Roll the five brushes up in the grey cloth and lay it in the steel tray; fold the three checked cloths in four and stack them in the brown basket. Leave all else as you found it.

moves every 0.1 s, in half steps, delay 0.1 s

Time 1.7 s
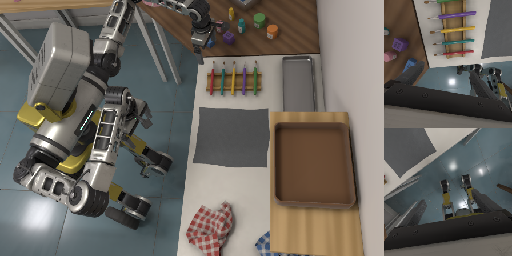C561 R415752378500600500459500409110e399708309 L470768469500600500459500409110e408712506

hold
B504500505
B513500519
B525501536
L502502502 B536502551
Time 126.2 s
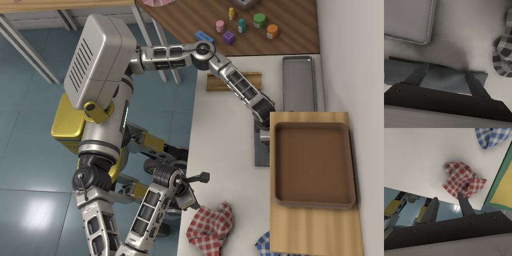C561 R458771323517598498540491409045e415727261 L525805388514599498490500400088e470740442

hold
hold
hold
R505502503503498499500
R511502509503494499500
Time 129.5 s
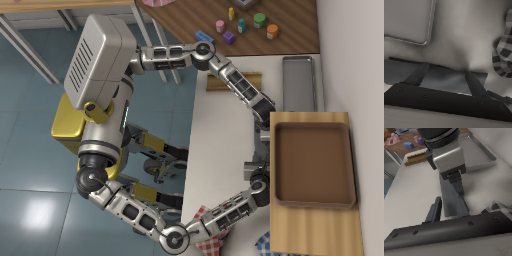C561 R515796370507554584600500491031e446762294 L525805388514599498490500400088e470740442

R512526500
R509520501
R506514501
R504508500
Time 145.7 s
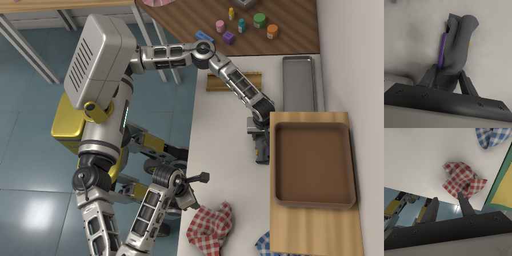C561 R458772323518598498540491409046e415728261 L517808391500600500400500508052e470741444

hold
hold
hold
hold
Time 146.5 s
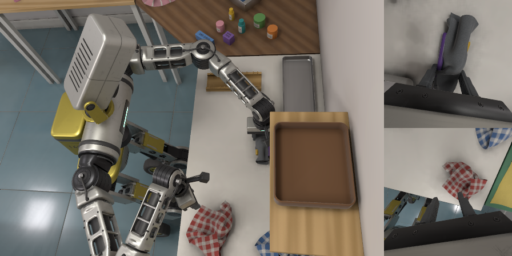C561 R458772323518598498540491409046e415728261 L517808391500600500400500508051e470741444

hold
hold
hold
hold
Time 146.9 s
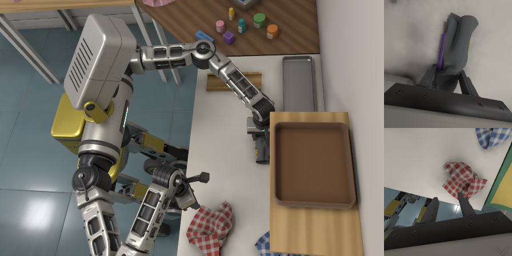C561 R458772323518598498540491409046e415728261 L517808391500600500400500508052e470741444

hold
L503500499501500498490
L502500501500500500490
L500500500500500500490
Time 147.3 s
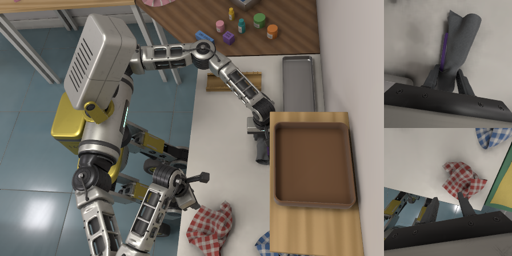C561 R458772323518598498540491409046e415728261 L517808391500600500400500508032e470741444

L500502500500500500490
L500502500500500500490
L500502500500500500490
L500502500500500500490
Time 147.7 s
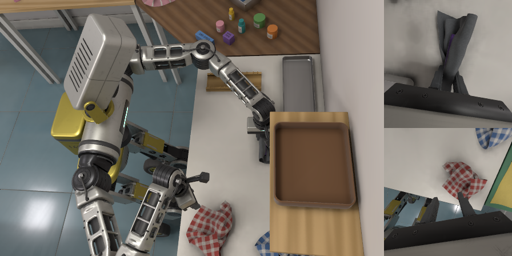C561 R458771323518598498540491409046e415728261 L517808391500600500400500508022e470741444

L500502500500500500490
L500502500500500500490
hold
hold
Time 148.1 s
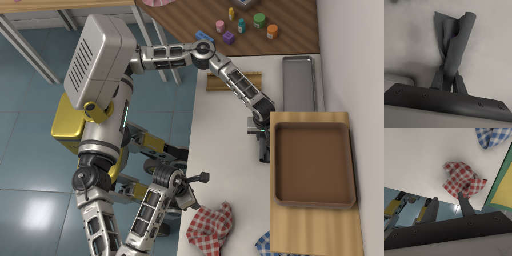C561 R458772323518598498540491409046e415728261 L517808391500600500400500508021e470741444

hold
hold
hold
hold
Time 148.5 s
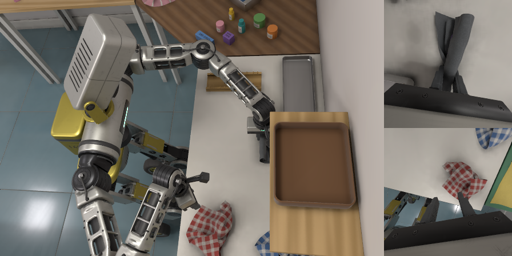C561 R458772323518598498540491409046e415728261 L517808391500600500400500508020e470741444

hold
L500504500
hold
hold
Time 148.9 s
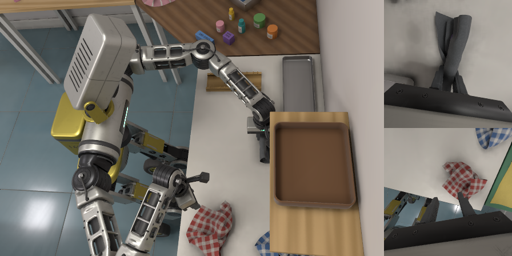C561 R458772323518598498540491409046e415728261 L517808391500600500400500508020e470741444

hold
hold
hold
hold
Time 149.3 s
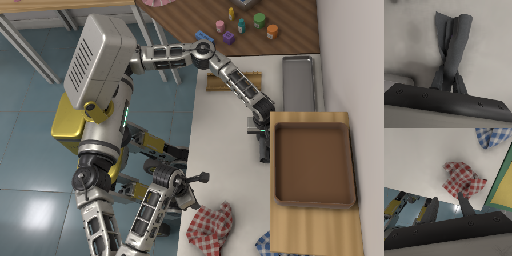C561 R458772323518598498540491409046e415728261 L517808391500600500400500508021e470741444

hold
hold
hold
hold
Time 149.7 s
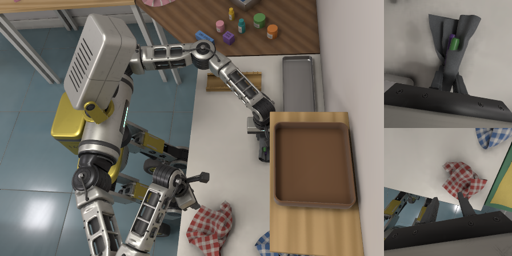C561 R458771323518598498540491409046e415728261 L517808391500600500400500508021e470741444

hold
hold
hold
hold
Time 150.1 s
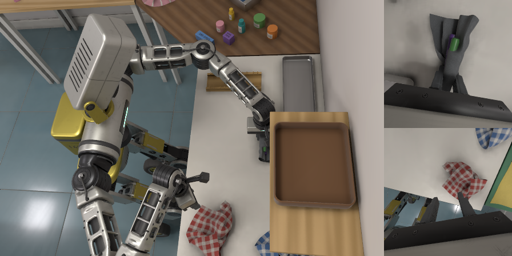C561 R458771323518598498540491409046e415728261 L517808391500600500400500508021e470741444

hold
hold
hold
hold
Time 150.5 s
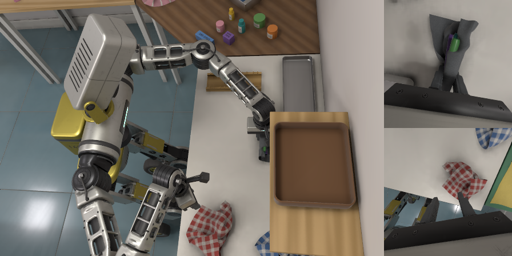C561 R458771323518598498540491409046e415728261 L517808391500600500400500508021e470741444

hold
hold
hold
hold
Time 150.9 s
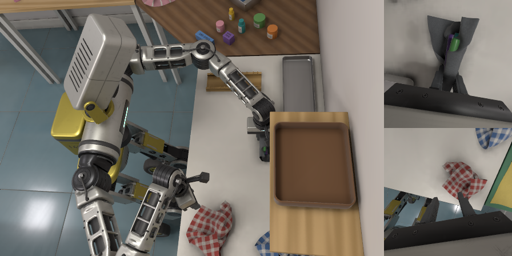C561 R458771323518598498540491409046e415728261 L517808391500600500400500508021e470741444

hold
hold
hold
hold
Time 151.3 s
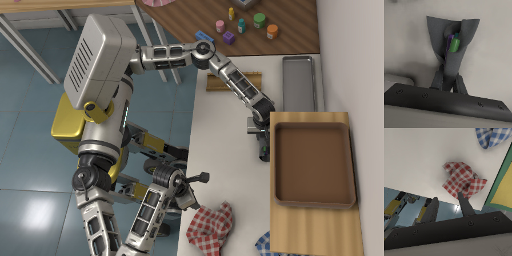C561 R458771323518598498540491409046e415728261 L517808391500600500400500508021e470741444

hold
hold
hold
hold
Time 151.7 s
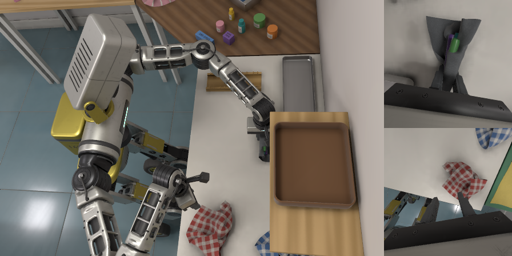C561 R458771323518598498540491409046e415728261 L517808391500600500400500508021e470741444

hold
hold
L500502500500500500540
L500502500500500500540
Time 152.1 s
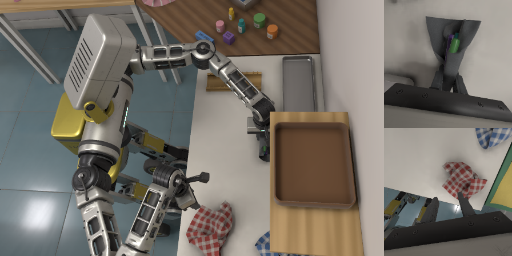C561 R458771323518598498540491409046e415728261 L517808391500600500400500508021e470741444

L500502500500500500540
L502498501500500500514
hold
hold
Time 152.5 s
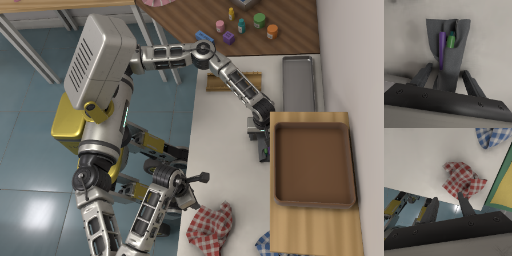C561 R458772323518598498540491409046e415728261 L517809391500600500400500508075e470741444

hold
hold
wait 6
L500494500499500497500
L499486502499500495500
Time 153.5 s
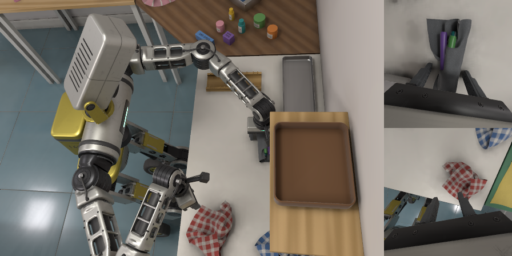C561 R458772323518598498540491409046e415728261 L517808391501600500400501508075e470740444

L497474505500500493500
L497464510499500490492
L495458520499500490500e498466538
L496454530499502490476
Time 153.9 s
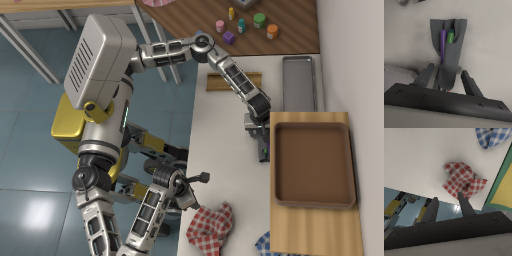C561 R458772323518598498540491409046e415728261 L517802393507600499401507508067e470738449

L496456539501502491500
L493462544500502493482
L494472543
L497478537499502497500
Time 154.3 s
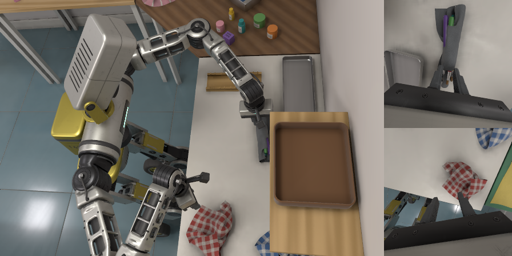C561 R458772323518598498540491409046e415728261 L516793401513599499401513509024e468731460

L496486527
L497492517
L500496507
hold
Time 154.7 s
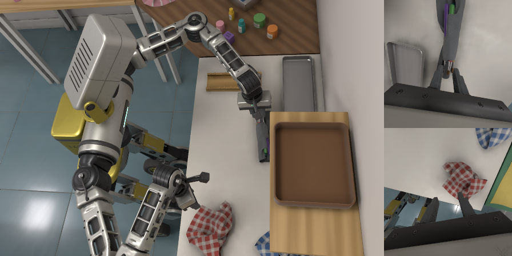C561 R458772323518598498540491409046e415728261 L515790406514599498402514510024e466729466

hold
hold
R506502506500502500500e507490504
R514504513501504498496e515494506 L500502500501498498500
R525508521502506497500e527496513 L499504502499498497500
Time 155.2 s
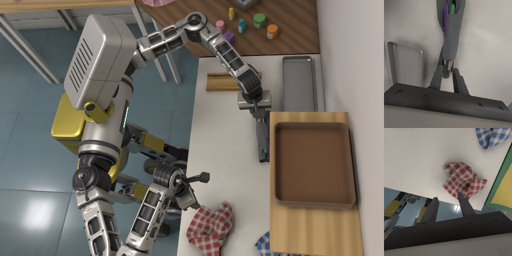C561 R458772324517598498540491409046e416728261 L515790406514599498401514510024e466729466

R533512531503508495493e539500520
R544514540501510494500 L500504500499498497500
R551516548502514492496 L500506500500498496500
R557520554505516491500 L501506503499498495500
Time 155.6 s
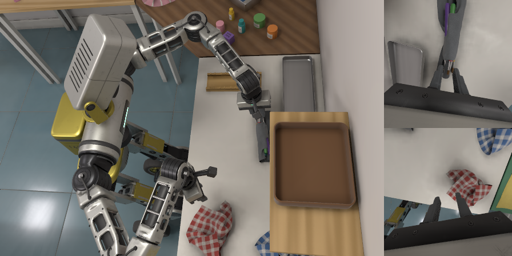C561 R465774330521598498534491406037e424727266 L515791407516599498402516508024e465730467

R558520555505516491495 L499506502499498495500
R558520555503514490500 L500506500500496496500
R560520556503514490496 L500506500500498496500
R561520554503516490500 L500506500499498495500
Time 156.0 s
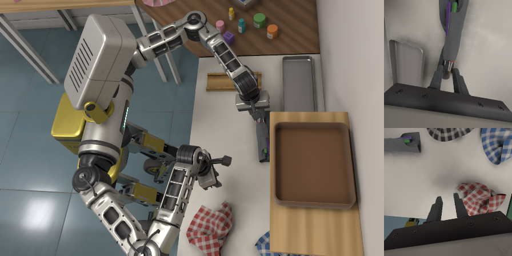C561 R478778342526596498522492403028e438729276 L515792407520598498402520506024e465730468

R559520553503516490495 L499508502
R559522550504516493500e540506554 L499508502499498497500
R561528547506514494493 L500506500499498497497
R564530542506514494500 L500508500499498497500
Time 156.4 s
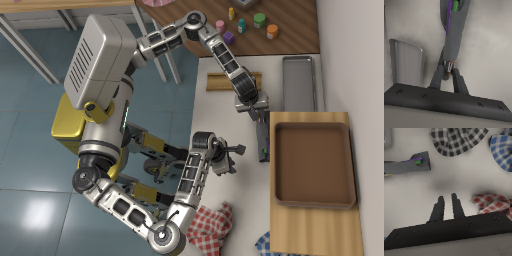C561 R492784355532595497508494401012e450732291 L515794407523597498403523505024e465731469

R564534537505514496496 L499508502
R561536534504514498500 L499508502
R559536530505514499494 L500508500
R550532525505512499500 L500508500
